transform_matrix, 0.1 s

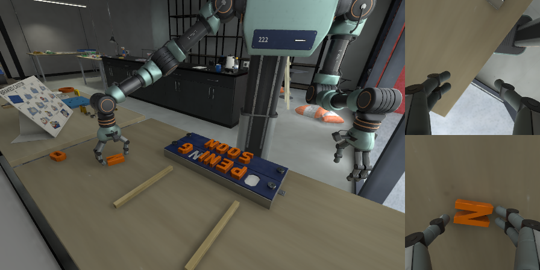R 360 -652 25, 1 -1 -100, 81 -59 1, 82, tips 0 -50 145, 12 49 146, -12 49 147. L 393 222 106, 0 0 -100, -100 -5 0, 79, tips 0 49 145, 12 -48 147, -12 -47 146. Base. Camera 955 -199 479, -88 -11 -46, -14 99 3
right matrix: 0.590 0.807 0.012 0.360 0.807 -0.590 -0.009 -0.652 -0.001 0.015 -1.000 0.025; gripper: 0.082; thumb: 0.000 -0.050 0.145; index: 0.012 0.049 0.146; middle: -0.012 0.049 0.147
left matrix: 0.045 -0.999 0.002 0.393 -0.999 -0.045 0.000 0.222 0.000 -0.002 -1.000 0.106; gripper: 0.079; thumb: 0.000 0.049 0.145; index: 0.012 -0.048 0.147; middle: -0.012 -0.047 0.146
base: 0.000 0.000 0.000

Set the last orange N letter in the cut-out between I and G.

right matrix: 0.594 0.805 0.011 0.360 0.805 -0.594 -0.009 -0.652 -0.001 0.014 -1.000 0.025; gripper: 0.072; thumb: 0.000 -0.044 0.145; index: 0.012 0.043 0.146; middle: -0.012 0.044 0.147
left index: 0.012 -0.048 0.146
